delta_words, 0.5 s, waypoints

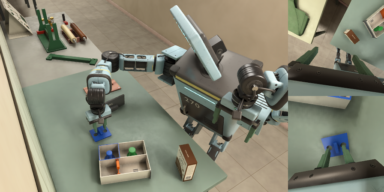R -183 868 782, 0 100 0, -86 0 -52, 37. L 321 580 536, 0 100 0, -72 0 69, 110. Base. Camera 1843, 3 64 77, 100 -4 0

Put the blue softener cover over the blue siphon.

R left 2 down 19 away 1 L right 0 B500500500
